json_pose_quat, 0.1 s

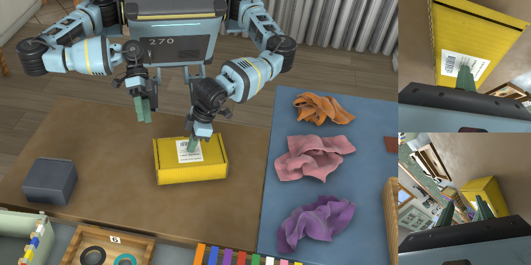R 527 -129 150, 77 10 -63, -62 32 -71, 51. L 604 8 83, 8 -27 -96, 100 6 7, 0. Camera 1501 -100 1033, -71 10 -70, 12 99 2
{"right": {"position": [0.527, -0.129, 0.150], "rotation": [0.374, -0.543, 0.721, -0.214], "gripper": 0.051}, "left": {"position": [0.604, 0.008, 0.083], "rotation": [0.125, 0.683, 0.716, -0.073], "gripper": 0.000}}

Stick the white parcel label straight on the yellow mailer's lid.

{"right": {"position": [0.526, -0.131, 0.149], "rotation": [0.369, -0.544, 0.725, -0.206]}, "left": {"position": [0.603, 0.008, 0.083], "rotation": [0.124, 0.683, 0.716, -0.074]}}
